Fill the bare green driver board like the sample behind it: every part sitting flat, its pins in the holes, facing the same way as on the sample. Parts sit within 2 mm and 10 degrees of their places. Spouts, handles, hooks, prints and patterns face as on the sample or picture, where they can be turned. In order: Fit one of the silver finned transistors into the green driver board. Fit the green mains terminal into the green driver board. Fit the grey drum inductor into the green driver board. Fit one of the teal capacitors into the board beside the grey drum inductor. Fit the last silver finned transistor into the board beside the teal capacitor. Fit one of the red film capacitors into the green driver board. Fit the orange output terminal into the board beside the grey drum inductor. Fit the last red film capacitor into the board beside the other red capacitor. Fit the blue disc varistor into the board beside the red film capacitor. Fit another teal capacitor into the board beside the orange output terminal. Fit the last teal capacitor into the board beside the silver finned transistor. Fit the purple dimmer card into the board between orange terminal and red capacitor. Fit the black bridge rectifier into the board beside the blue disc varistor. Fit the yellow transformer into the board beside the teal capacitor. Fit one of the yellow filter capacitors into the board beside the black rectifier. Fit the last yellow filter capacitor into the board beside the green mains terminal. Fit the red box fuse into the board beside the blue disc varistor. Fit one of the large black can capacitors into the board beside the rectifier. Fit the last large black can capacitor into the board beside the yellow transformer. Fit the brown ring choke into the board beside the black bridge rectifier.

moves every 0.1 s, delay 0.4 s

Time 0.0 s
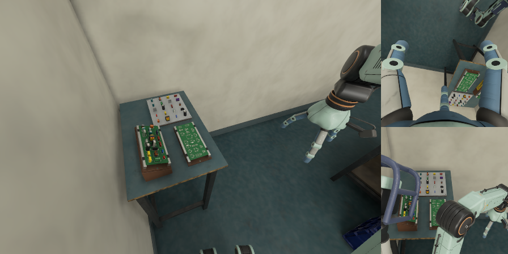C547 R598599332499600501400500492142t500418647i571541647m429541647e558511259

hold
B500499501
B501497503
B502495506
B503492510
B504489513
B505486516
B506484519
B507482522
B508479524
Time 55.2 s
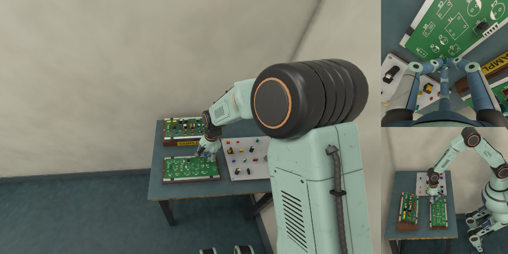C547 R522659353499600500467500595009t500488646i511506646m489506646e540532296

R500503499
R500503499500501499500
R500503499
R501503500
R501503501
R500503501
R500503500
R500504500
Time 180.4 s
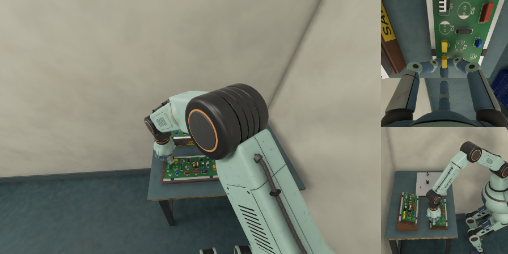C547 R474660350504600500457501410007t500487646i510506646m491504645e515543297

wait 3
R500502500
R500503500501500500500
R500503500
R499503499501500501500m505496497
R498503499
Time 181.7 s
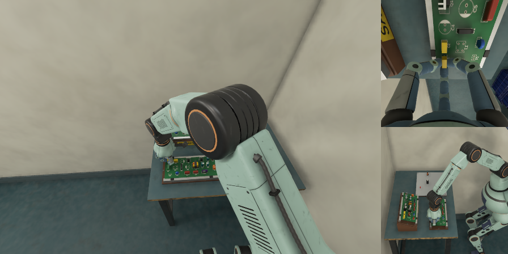C547 R473661350502600501456502410007t500488646i510506646m491504646e515544297

Rt500506497i496494497m501499499
hold
Rt500507496
hold
Rt500505497i497496498
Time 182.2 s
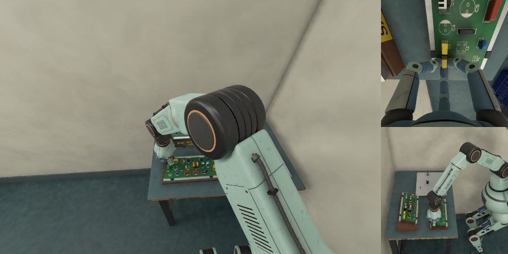C547 R473662350502600501457502410008t500487646i511506645m491505646e515544297

Rt500502500i499499500m501500500
Rt500499500i501501500m499501500
Rt500497500i503502500m497502500
hold
hold
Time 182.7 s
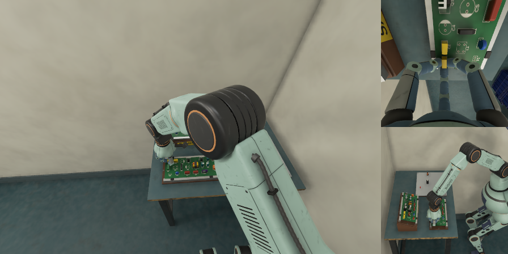C547 R473663350502600501457502410008t500487645i511506646m490505646e514544297

Rt500499500
R500498500i501501500m498501500
R500494500
R502487501
R506482502t500499501i501501501m498501501
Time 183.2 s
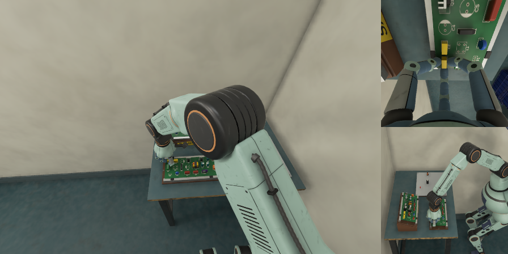C547 R473663350502600501456502410015t500484646i513507646m488507646e514544297

R516482506m498501501
R526487509i501501501m499501501
R538493513499500500500
R548497517
R554499520i501500500m500501500
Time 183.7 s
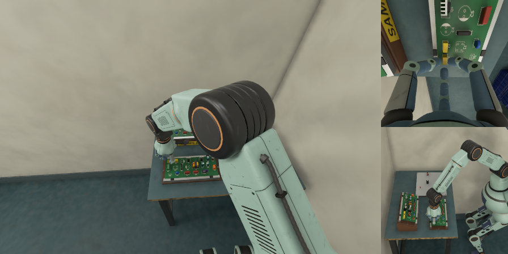C547 R475657350502600501457502410018t500483646i514508646m485508646e516541296

R556500520500500500500
R556500520
R556500520500500500500
R556500520
R556501520500500500500
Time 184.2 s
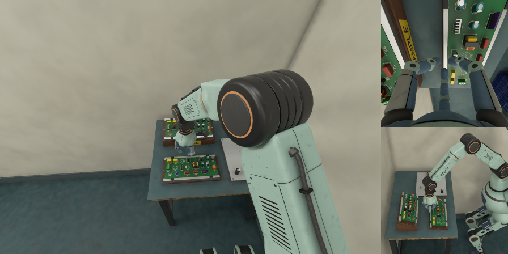C547 R500654359502600501456501410020t500482647i515509647m485509647e528537297

R555501520
R555500520500500500500
R555500520
R555502519500500500500
R550508517
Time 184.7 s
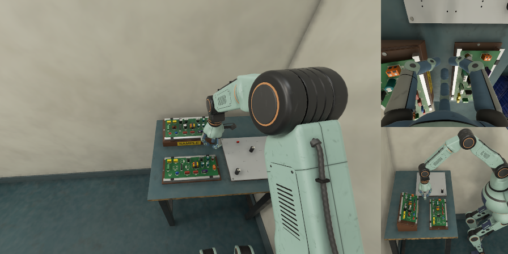C547 R528654369501600500456501410020t500482647i516509647m485509647e541538302

R542514515
R531518511
R519519507500500500500
R509514503
R503508501
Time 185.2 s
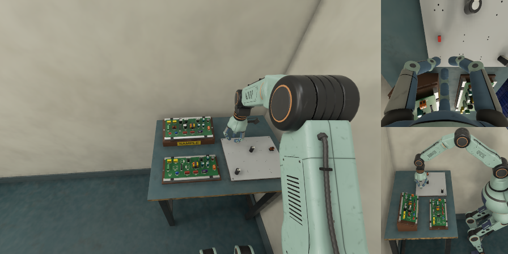C547 R559656380500600500457500410020t500482647i516509647m485509647e554544308

hold
hold
hold
hold
hold
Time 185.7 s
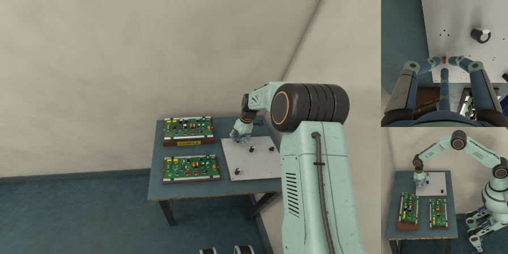C547 R567663383500600500457500410020t500482647i516509647m485509647e559551312

R500502500
R500504500
R500506500
R500507500
R500507501
R500505501
hold
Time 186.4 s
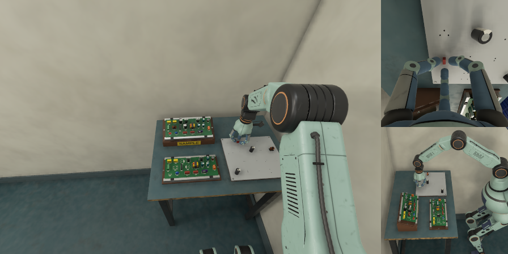C547 R567664383500600500457500410020t500482647i516509647m485509647e559551313

hold
hold
Rt500505500i496498500m504497500
hold
Rt500506500i496498500m504497500
Rt500505500i495498500m505497500
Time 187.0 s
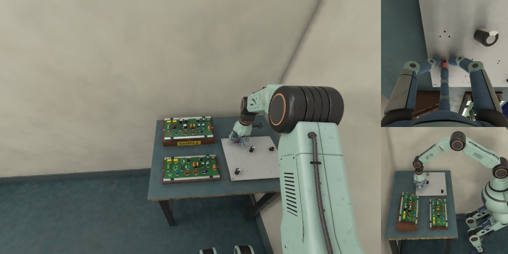C547 R567667383500600500457500410020t500482647i516509647m485509647e559553314

Rt500505500i496498500m505497500
Rt500502500i498499500m503499500
Rt500504498i496497497m504498497
Rt500507495i491494494m508496494
Rt500508495i490494493m509494493
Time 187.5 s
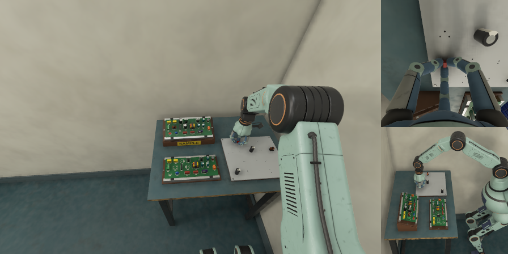C547 R567667383500600500457500410009t500489647i511507647m489506647e559553314

Rm509495495
hold
Ri491494495
Rt500508496
Ri491493495m509495495
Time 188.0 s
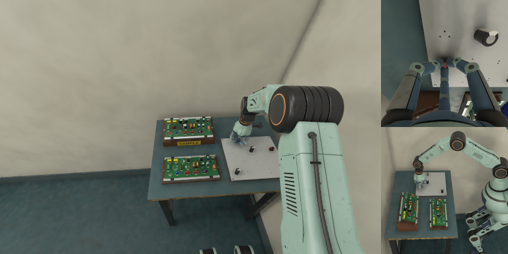C547 R567667383500600500457500410005t500490646i510506646m491505646e559553314

hold
hold
R500499500
R500497500
R499492499
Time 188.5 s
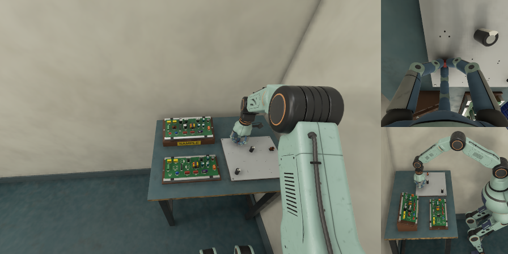C547 R567667383500600500457500410005t500490646i510506646m492505646e559553314

R498484499
R492477496
R484474491
R475476486500500499500
R465482481
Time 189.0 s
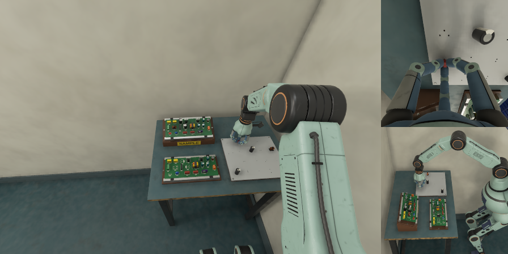C547 R567664383500600500456500410005t500490646i510506646m492505646e559552313

R457489477
R453495474
R451499473499500499500i491492494m508495495
R451500473
R451500474500500500500
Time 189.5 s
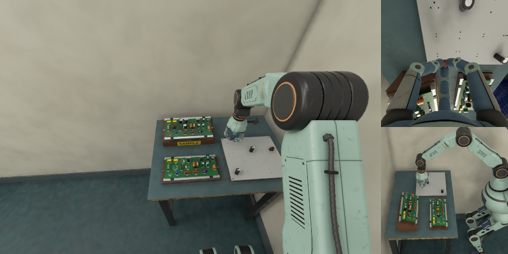C547 R553653376501600501456501410005t500490646i510506646m492505646e554541305

R451500473500500500500
R450500473
R451500473
R451500473500500499500
R451500474
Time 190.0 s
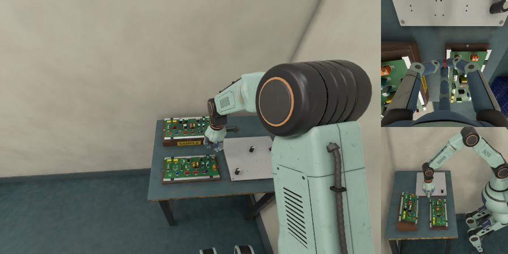C547 R529652362502600500456501410005t500490646i510506646m492505645e542533297

R451501474
R451501473499500500500
R455505475
R461510479
R471515484500500500500m507495496
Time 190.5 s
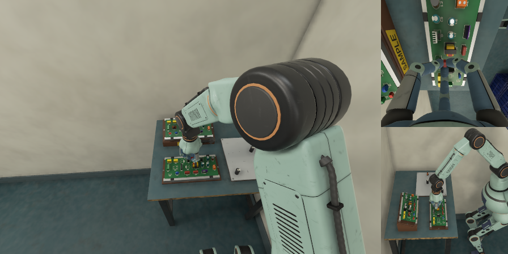C547 R502652348504600501456502410005t500490646i510505646m492505645e531531291

R481517490
R489514495
R495509498
hold
R501501500
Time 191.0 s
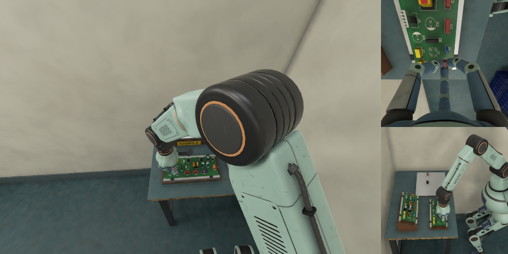C547 R478657335505600500456503410005t500490646i510505646m492505646e519533289

hold
R500500500
hold
hold
hold
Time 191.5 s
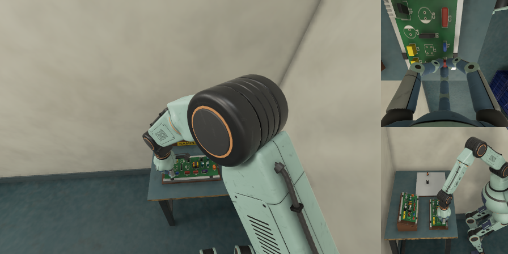C547 R476661334505600500456502410005t500490646i510505646m492505646e516536290

hold
R500501500499497501500
R500502501499495502500
R501503501500495503500
R500503500500496502500t501509495i490492493m506496496
R499503500
R498504500
R499504500
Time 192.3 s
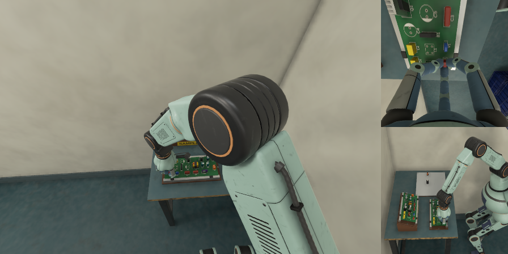C547 R476661334503600500461501408005t500490646i510505646m492505646e516536290

R501503500
R501503500
hold
R501504499
hold
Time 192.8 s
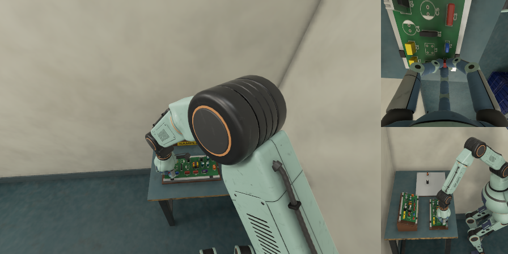C547 R476663334502600500463500407004t500491646i510506645m491505645e516537291

hold
hold
Rt501508496i492491494m506496497
hold
hold
